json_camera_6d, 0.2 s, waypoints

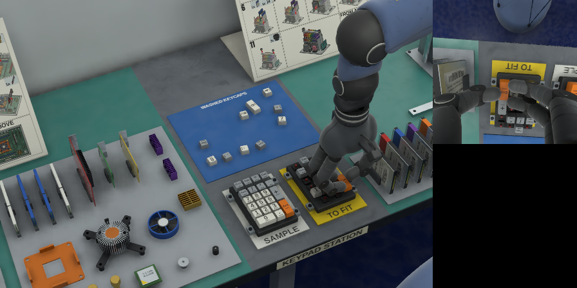R 249 74 1418, 4 70 71, -90 33 -27, 10, tips 0 -18 158, 15 14 160, -15 15 160. Camera 1964, -3 -70 -72
{"arm": {"position": [0.249, 0.074, 1.418], "rotation": [0.424, 0.635, -0.646, -0.905, 0.329, -0.270], "gripper": 0.010, "thumb": [0.000, -0.018, 0.158], "index": [0.015, 0.014, 0.160], "middle": [-0.015, 0.015, 0.160]}}

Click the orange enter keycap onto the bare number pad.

{"arm": {"position": [0.249, 0.077, 1.422], "rotation": [0.424, 0.640, -0.641, -0.905, 0.328, -0.271], "gripper": 0.000, "thumb": [0.000, -0.014, 0.156], "index": [0.015, 0.011, 0.159], "middle": [-0.015, 0.013, 0.159]}}
